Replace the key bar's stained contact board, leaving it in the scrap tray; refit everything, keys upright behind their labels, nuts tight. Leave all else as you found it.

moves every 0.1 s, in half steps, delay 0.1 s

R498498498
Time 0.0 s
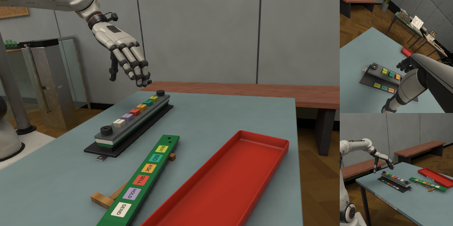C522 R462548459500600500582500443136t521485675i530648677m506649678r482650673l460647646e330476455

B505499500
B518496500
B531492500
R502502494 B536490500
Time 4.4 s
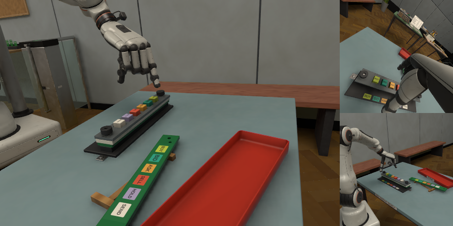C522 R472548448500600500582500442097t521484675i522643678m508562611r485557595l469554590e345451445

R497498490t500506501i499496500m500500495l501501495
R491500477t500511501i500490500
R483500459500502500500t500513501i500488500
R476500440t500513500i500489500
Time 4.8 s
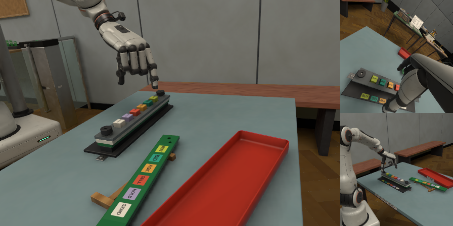C522 R470548443500600500581500442081t522495677i522633678m508562606r486557594l470555585e343451444

R473502422500504500500t500513500i500488500
R469504414500506500500t500513500i500488500
R468504410500506500500t500513500i500489500
R468502410498506500500t500512500i500488500
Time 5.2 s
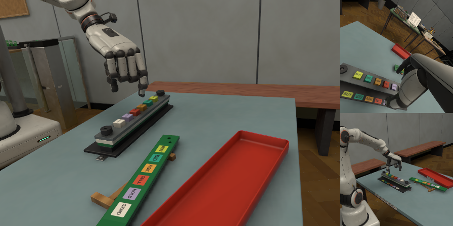C522 R463549422500600501579501439056t522512677i521618678m508562606r486557594l470555585e336451444

R466504410498506500500t500511500i500488500
R466506410498506500500t500510500i500488500
R467514414498506500500t500510500i500488500
R473520422498506500500t500509500i500495500
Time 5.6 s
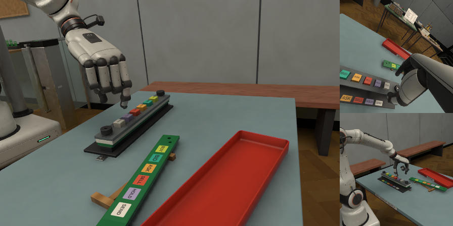C522 R456552403500600501577501436036t522525677i522603678m509562605r486557594l470555585e333451445

R478524440t500509500i500494500
R486526463t500502500i500494499r500500499l500500499
R493522484t501514497i502480496m500500496r500500496l500501497
R496514496t500503500i500499500m500501500r500500499l501500500
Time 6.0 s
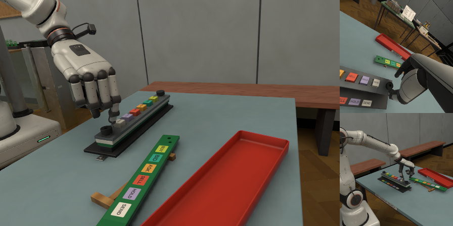C522 R454557396500600501576501435019t522536675i523590676m509562603r486557592l469556583e335451444

R498506500t500509499i500493499m500500499r500500499l501500499
R500502502t499496502i498510502m500500503r500500502l501500501
hold
Rl500500501
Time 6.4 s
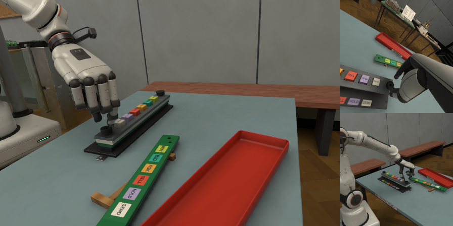C522 R454558396500600500576500435023t521535677i522597678m509562605r486557593l470556584e336451444

hold
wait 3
R498498498
R496498498
hold
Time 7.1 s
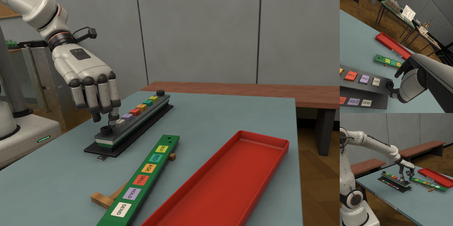C522 R454558396500600500576500435025t521534677i521599678m509562606r486557594l470555585e336451444

R498498500
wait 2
R498502502
R496504504
R496506504
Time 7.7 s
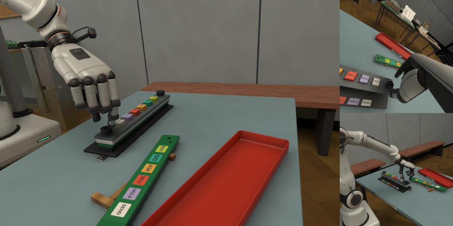C522 R454558396500600500576500435025t521534677i521599678m509562606r486557594l470555585e335451444

R498508502
R498512500
R498512498
R498510498
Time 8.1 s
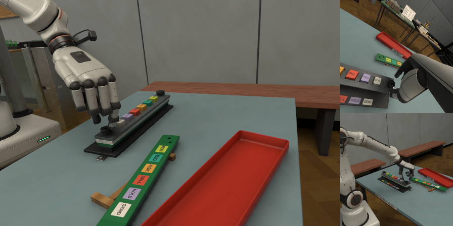C522 R453560397500600500576500435025t521534677i521599678m509562606r486557594l470555585e336451444

R498508500
R498508500
R498510500
R498510500
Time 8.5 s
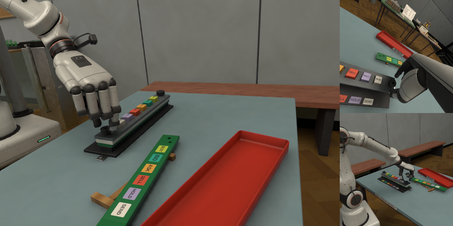C522 R453563397500600500576500435025t521534677i521599678m509562606r486557594l470555585e337451444

R500510500
R500510500
R498510500
R498508500
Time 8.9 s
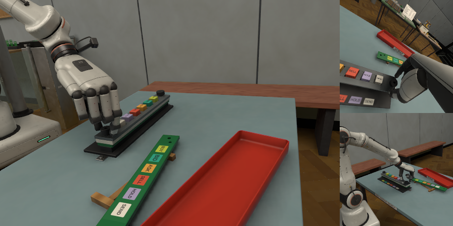C522 R454565397500600500576500435025t521534677i521599678m509562606r486557594l470555585e339451443

R498508500
R498498500
hold
hold
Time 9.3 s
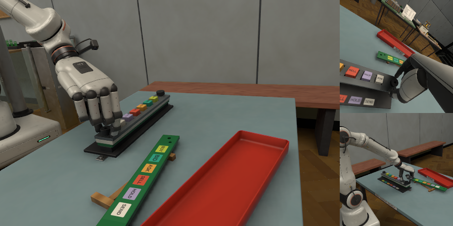C522 R453566397500600500576500435025t521534677i521599678m509562606r486557594l470555585e339451443

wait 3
R498500500
hold
R498502500
hold
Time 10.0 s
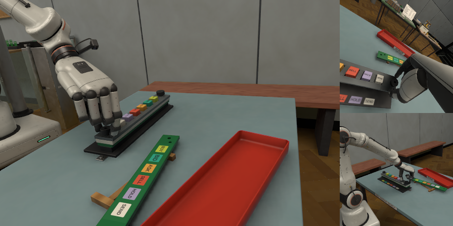C522 R453566397500600500576500435025t521534677i521599678m509562606r486557594l470555585e339451443

R498504500
R498498500
hold
hold
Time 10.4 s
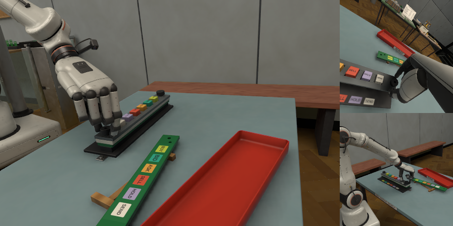C522 R453566397500600500576500435025t521534677i521599678m509562606r486557594l470555585e339451443

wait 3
R498498500
R498496500t500506500i500497500
Rt500508500i500495500
Ri500495500
